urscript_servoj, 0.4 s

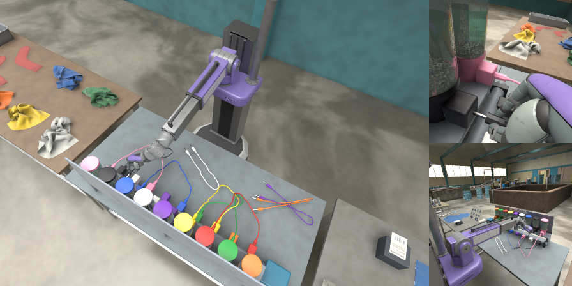R joints -4 84 218 -43 -65 115, 854 -64 157, 48 1 -88, 2 -100 0, 0, tips 16 38 122, 16 63 122, 7 32 70, -7 28 63, -17 31 56. Torso joints 704. Base. Camera 1140 566 1309, -50 -26 -83, -54 84 6
servoj([-0.0638, 1.4601, 0.218, -0.7555, -1.1260, 2.0021])
rq_move(255)
set_thumb([0.016, 0.038, 0.122])
set_index([0.016, 0.063, 0.122])
set_middle([0.007, 0.032, 0.070])
set_ring([-0.007, 0.028, 0.063])
set_little([-0.017, 0.031, 0.056])
set_torso([0.704])
set_base([0.000, 0.000, 0.0000])

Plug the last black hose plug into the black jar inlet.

servoj([-0.0739, 1.4622, 0.237, -0.7707, -1.1815, 2.0579])
set_thumb([0.018, 0.054, 0.115])
set_index([0.018, 0.047, 0.117])
set_ring([-0.008, 0.028, 0.063])
set_base([0.000, 0.000, 0.0001])
